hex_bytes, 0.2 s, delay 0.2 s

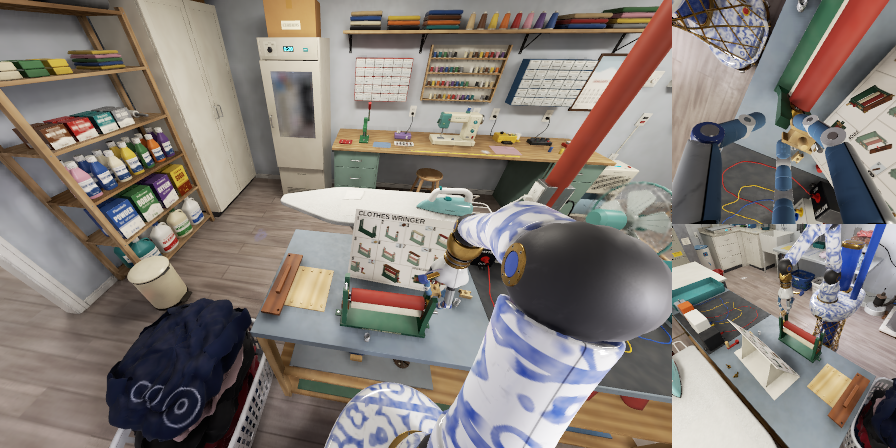R 298 576 379, -2 100 1, 16 0 99, 35, tips 0 -33 147, 19 10 152, -20 10 152. Base. Camera 1625, 0 63 78, 100 0 0

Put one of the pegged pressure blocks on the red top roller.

7FE800846800800800DBD800800800800800800800800800800800800
